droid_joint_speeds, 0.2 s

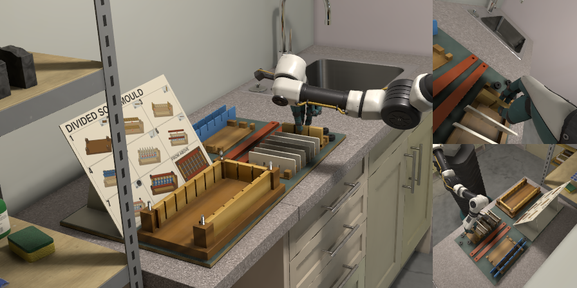R joints 33 37 59 -7 -101 93, 411 -637 78, 0 0 -100, -46 -89 0, 8, tips 15 34 124, 24 58 126, 6 58 125, -10 40 61, -21 39 55. Torso joints 451. Base. Camera 520 1212 815, 7 -92 -39, -100 -5 -6

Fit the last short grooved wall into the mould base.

[0.03, 0.04, 0.45, 0.00, -0.27, -0.34, 1.00, 0.000, 0.000, 0.000, 0.000, 0.000, 0.000, 0.000, 0.000, 0.000, 0.000, 0.002, -0.008, -0.003, 0.000, -0.006, 0.000, 0.000, 0.000, 0.00]
